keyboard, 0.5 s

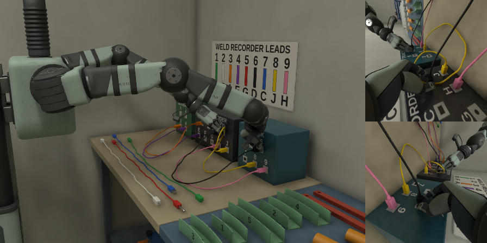R 249 353 1072, 55 78 30, -47 -1 88, 1, tips 15 30 104, 14 49 106, 5 38 53, -8 36 47. L 136 357 1274, 58 76 30, -46 0 89, 4, tips 13 -30 104, 13 -55 106, 5 -38 53, -9 -36 47. Base. Camera 466, 0 24 97, 100 0 0

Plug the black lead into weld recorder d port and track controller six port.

R> x1 thumb -1 0 0 index 0 -1 -1 L> z9 thumb 0 9 1 index -1 -2 0 middle 0 2 7 ring 0 2 6
